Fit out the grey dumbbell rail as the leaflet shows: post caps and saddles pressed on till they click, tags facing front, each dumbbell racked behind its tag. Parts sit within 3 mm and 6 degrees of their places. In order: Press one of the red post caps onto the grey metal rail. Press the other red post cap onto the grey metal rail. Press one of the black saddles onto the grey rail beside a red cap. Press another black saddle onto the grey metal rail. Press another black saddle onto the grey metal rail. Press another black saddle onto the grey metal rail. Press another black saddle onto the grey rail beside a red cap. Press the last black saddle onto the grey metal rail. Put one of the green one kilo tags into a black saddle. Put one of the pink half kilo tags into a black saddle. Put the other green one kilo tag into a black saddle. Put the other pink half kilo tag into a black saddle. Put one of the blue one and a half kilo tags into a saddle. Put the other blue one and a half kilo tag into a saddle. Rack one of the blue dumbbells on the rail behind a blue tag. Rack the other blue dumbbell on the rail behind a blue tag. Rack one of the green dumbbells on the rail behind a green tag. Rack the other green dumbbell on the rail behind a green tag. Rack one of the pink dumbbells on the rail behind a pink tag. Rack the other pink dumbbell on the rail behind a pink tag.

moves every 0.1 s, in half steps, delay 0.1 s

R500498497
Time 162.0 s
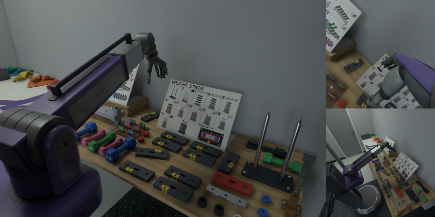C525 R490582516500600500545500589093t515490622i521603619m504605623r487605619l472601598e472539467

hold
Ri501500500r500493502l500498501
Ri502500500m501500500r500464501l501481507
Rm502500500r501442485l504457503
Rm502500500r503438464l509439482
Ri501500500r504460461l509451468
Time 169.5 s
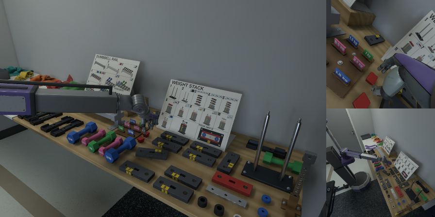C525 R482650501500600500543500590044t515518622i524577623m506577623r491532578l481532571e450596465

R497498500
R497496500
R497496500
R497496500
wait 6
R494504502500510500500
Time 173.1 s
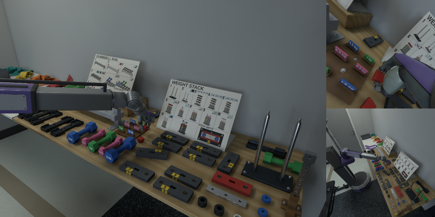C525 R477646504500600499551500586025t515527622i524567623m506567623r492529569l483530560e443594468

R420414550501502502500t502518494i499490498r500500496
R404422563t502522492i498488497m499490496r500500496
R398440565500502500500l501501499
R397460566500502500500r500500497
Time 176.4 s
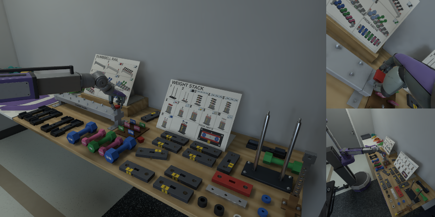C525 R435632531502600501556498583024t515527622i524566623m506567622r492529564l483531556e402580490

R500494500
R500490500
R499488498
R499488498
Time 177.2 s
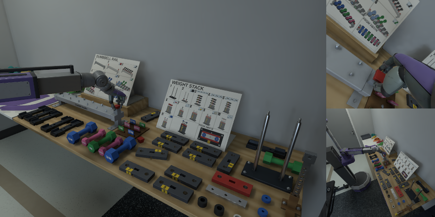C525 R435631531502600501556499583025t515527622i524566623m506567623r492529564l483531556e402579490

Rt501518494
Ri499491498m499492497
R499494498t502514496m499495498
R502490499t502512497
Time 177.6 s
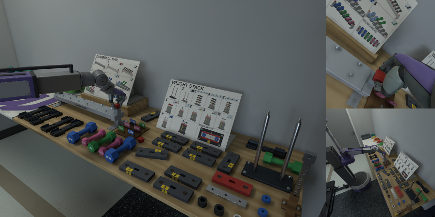C525 R435630531502600501556498583021t514529621i524565623m506565622r492529564l483531556e402579490

R500482497t502513496m500495498
R499478498t502515496i499491498m500494498
R499482498t503516495m500493498
R499490498
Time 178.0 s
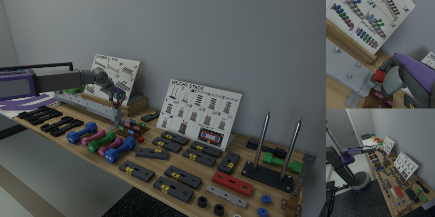C525 R435626531502600501556498583021t514529621i524565623m506565622r492529564l483531556e402576490

hold
Rt502514496m500494498
Rt502513496i498492498m500495498
Rt502512496
Rt502511497m500496498
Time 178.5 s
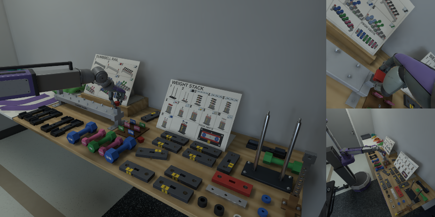C525 R435626531502600501556498583021t515529622i524565623m506565622r492529564l483531556e402575490

Ri499493499
Rt502513497i499492499
Rt502514496i499491498m499495498
Rt502513496i499491498m499495499
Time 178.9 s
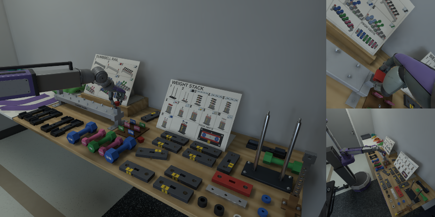C525 R435626531502600501556498583022t515528622i524566623m506565622r492529564l483531556e402575490

Rt501511497i499493498m500497499
Rt501509498i499494499m500498500
Rt501508498i499495499
R500498500498500501500
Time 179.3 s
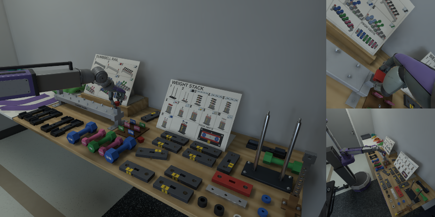C525 R435626531502600501556498583022t515528622i524566623m506565622r492529564l483531556e402575490

R500498500493504511500t501507498i500495499m500498499
R503498500486508521500t501506499m500499499r500501499l501500502
R503500500483508527500t501505499i500496499l501500503
R503500500483508524500t501506499i499495499r500501500
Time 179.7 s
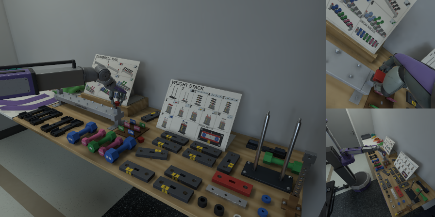C525 R435626531492600495558509581023t515528622i524565623m506565622r492529565l483531557e405574493

R502498499490506516500t501508498m500498500
R500496500495502507500t502510497i499494499m500497499r499500498l500500501
hold
Ri499493499m500496499l500500499
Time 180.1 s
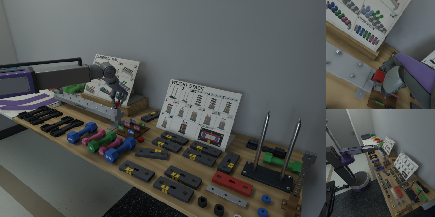C525 R435626531482598489559520578022t515528622i524566623m506565622r492529566l483531558e410572497

Rt501509498
hold
Rt501508498i499494498m500498499r500500498
R500500497t501506499i500495499m500499500r500500499l501500502
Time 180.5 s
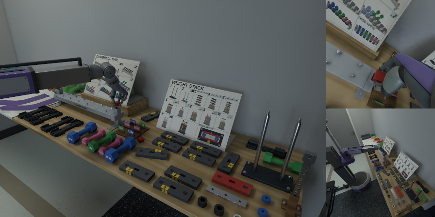C525 R435626531482598489559520578022t515528622i524565623m506564622r492529564l483531557e410572497

Rt501505499i500496499m500501500r500500501l501500503
R499500498r500500503l501500505
Rm500499500
Rt502506499l501500504
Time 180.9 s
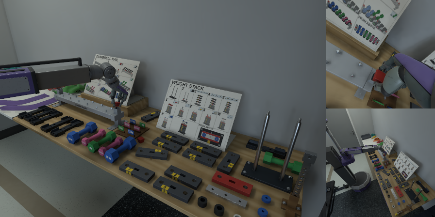C525 R435626531482598489559520578023t515527622i524565623m506566622r492529567l483531559e410572497

Rt502507498
hold
Rt501505498
Rt501504499r500501500
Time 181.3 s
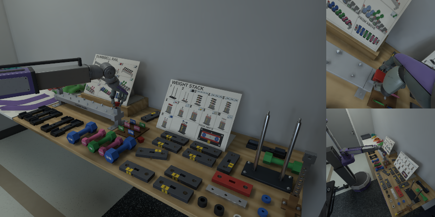C525 R435626531482598489559520578022t515528622i524566623m506565623r492529569l483531561e410572497

Rt501505499
Rt501508498i499494499m499497499r500500498
Rt501510498r500500496l500500499
Rl500500498
Rt502508498m500498499r499499496l501500498
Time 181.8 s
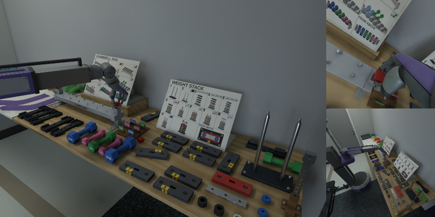C525 R435626531482598489559520578022t515528622i524565623m506565623r492530569l483531561e410572497

R499506498500498500500t502506498i499495499r499500496
R497512497502496499500t501505499i499496499m500499500r499500499l501500501
R497516497502496499500t501504499r500500501l501501503
R500516497t501506499i499495499
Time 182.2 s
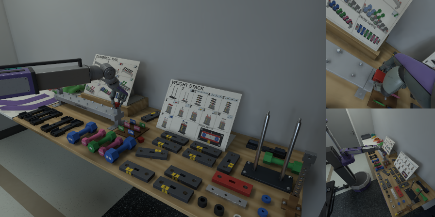C525 R435628531483598489558520579022t516528622i524565623m506565622r492529566l483530559e410573497

R500522497t501508498
R499528496t500511497i499494499r500500498l501500500
R498534494t500513496m500499500r500500496l500500498
R498538494t500514496
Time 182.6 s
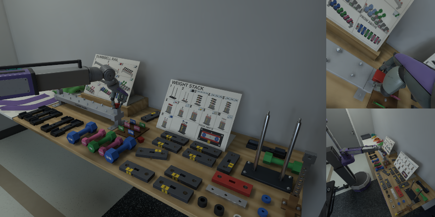C525 R435629531485598490558517580021t516527622i524564623m506561620r492529568l483531561e410575497

Rt501516495i499494498m500499501r500500496l500500498
Rt501520494i499492498m500498502l501500499
R495524491t501522493i499491498m500498502
R495514491t501524491i499489498m500496502
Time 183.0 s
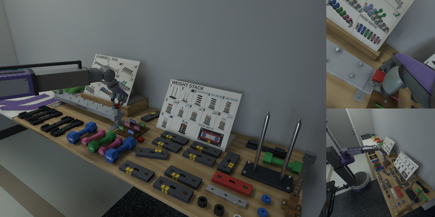C525 R435630532485598491558516580019t517527622i523563622m506559617r492529565l483531558e410576497

R495510491t501524491l501500500
R496508493t500522492i498489497m500496501r499500498
Rt500518494i498491498m500497501
Rt500513496i499493498m500498501
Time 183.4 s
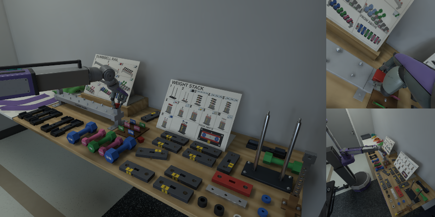C525 R435629531485598490558517580020t516528622i524564623m506562620r492529564l483531557e410575497

Rt500510497i500495499m500500501
Rt500507498i500496499r500500499
Rm500501501r500501500l501500502
Rt500508498l501500503
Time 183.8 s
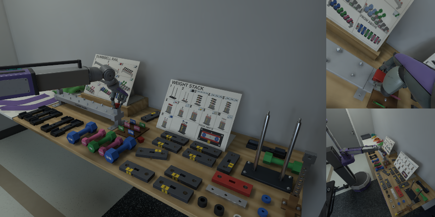C525 R435629531484598490558518580020t516528622i524565623m506562620r492529564l483531557e410574497

Rt500511497i499495499m500499501l501500502
R499506496t501514496i499493499m500497501r499500499
R499500496t501515495l501500500
R499492496i499492498m500496500r499499498l501500499
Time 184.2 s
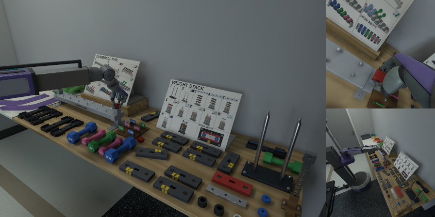C525 R435629531484598489558518580020t516528622i524565623m506562621r492530565l483531558e410574497

R497486497t501512497i499493499m500497500
R497484497t501508498i499495499m500498499
R499488498t501506498i499496499r500500499l501500501
Rt501505499i499496499m500499500r500501501l501500503
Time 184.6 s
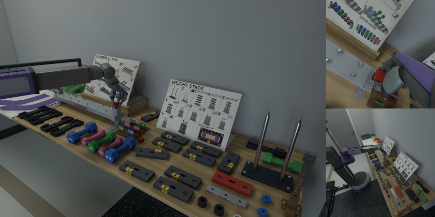C525 R435627531483598489557519580021t515528622i524565623m506563622r492529564l483531557e410572496

Rt502504499i499497499m500500501r500501503l501500505
Rt501504499i500498499r499501504l501501506
Rt501503499i500499499m500501500r499500505l500501506
Rm500502500r499500504l500501505
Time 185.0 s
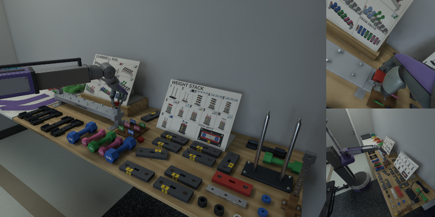C525 R435626531483598489557519580022t516527622i524565623m506564623r492530569l483531561e410572497

Rr500500504l500501505
Rt500504500i499497500m500499500
Rt501509498i499494499m500497499r500501500l501500502
Rt502515495i498490498m500493497r500500497l501500498
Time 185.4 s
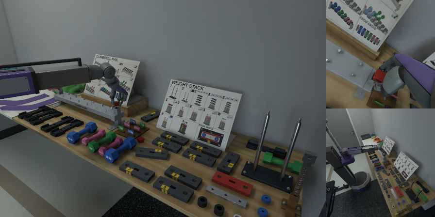C525 R435626531483598489557519580022t516528622i524566623m506565623r492530574l482532566e410572497

Rt502516495r500499496l501500496
Rt502511497i499494499m500496499r500499496l502500496
R499500498505496496500t501508498i500495499m500498500r500499496l501500496
R497502497513488487500t501507498i500495499r500499496l501500496
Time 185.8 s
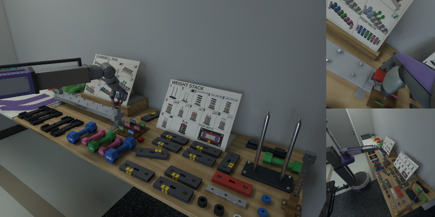C525 R435626531483598489557519580020t516529622i523565623m507564622r492529571l483531562e410572497

R496504495515486483500t501505498i500496499m500499499r500499496
R496504495t501504499r500500497l501500500
R499508498505498496500t501503500i499497500m499500500r500501499l500500503
R500514500t501506499i499496500m499499500r500501501l500500504
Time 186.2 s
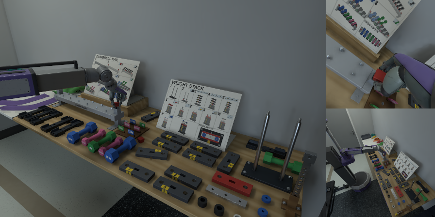C525 R434628530492600495553508585021t516529622i524565623m507564622r492529567l483531559e407574492

R499518498t502511497i499494499m500497499r500501499l500500502
R499520498t502509498i499494499m500498500r500500497l501500499
R497526497t501507498i499496499m500500501
R497532497t499505498r499500498l501500500
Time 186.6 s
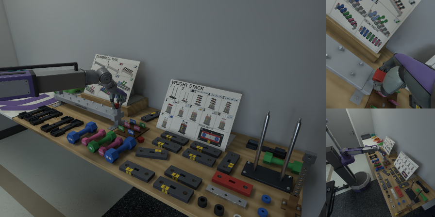C525 R435629531493600497553506585020t516528622i524565623m506563621r492529567l483531560e407577492

R497534497t499505499i500497500r499500501l501500503
R498534494t499507498i500497499m500501502
R498526494t500511497i499494499m500500502
R496514493t501515495i499492498m500498501r500500497l501500499
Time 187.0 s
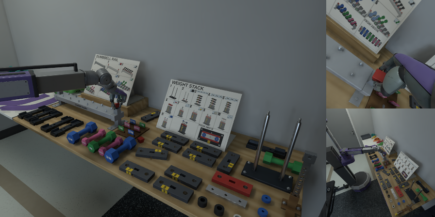C525 R435630531494600498553505585021t516528622i524565623m506561619r492529569l483531561e407578492

R496506493t501516495i499491498l501500498
R498504494m500497501r500500496l501500497
R498502494t501513496r500500496
Rt501511497i499491498l500500498
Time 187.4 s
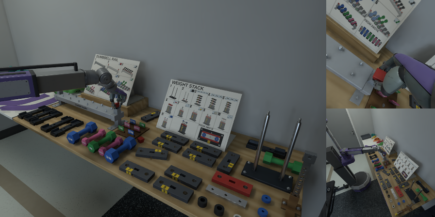C525 R435629531493600497553506585018t516531621i524566623m506563621r492529566l483531559e407577492

Rt501509498i499493499m500497500
Rt502506498i499494499m500497500
Rt502504499i499495499m500498500l501500501
Rt502503499i499496499m500499500r499500500l501500502
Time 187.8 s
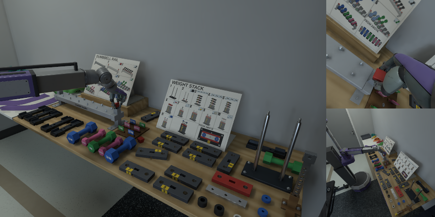C525 R435629531493600496553507585019t515530622i524566623m506564622r492529564l483531557e407576492

Rt502502499r499500502l501500504
Rt501501500i499497500m500500501r499501504l501501506
R497498497t500502500r500501505l501501506
R497490497t500507498i499495499m500498500r500500502
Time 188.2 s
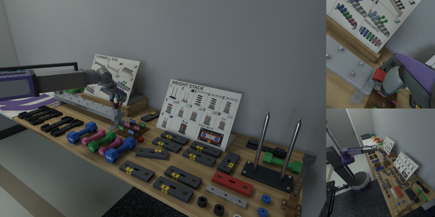C525 R435629531493600496553507585021t516529622i524566623m506564622r492530568l483531561e407576492

R499484498t500507498m500498500r500500498l501500501
R499480498t501505498i500496499m500499499
R499484498t501503499i500497499m500501500r500500498
Rt501502500i500498500r500500501l500500502
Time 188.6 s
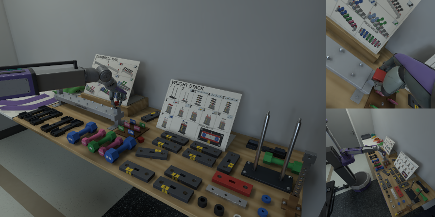C525 R434626531492600496553508585020t515530621i524565623m506564622r492530569l483531562e407574492

Rt501504499i499497499l500500503
Rt502507498i499495499m500498499r499500499l501500501
Rt502506498m500499500r500500497l501500499
Rt502504499
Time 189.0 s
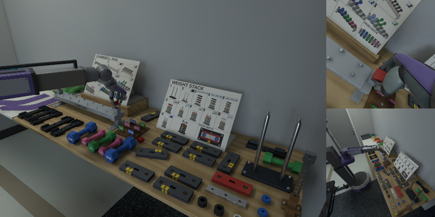C525 R434626531492600496553508585019t515530621i524565623m506563622r492530571l483531563e407573492

Rt502506499i499495499m500499500
Rr500500497l501500499
Rr499500497
Rt501505499
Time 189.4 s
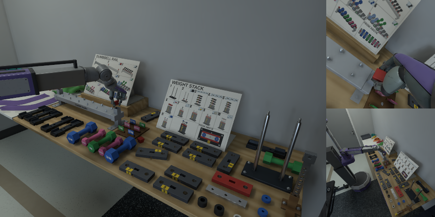C525 R434626531492600496553508585019t515530622i524565623m506563622r492530568l483530561e407573492

Rt501503499i500496500m500501500r499500499l501501501
Rt501502499r500500501l501501502
Rt501501500i500497500r500500503l501501504
R494496502m500501501r500500504l501501505
R484494508501500502500i499498500r499500504
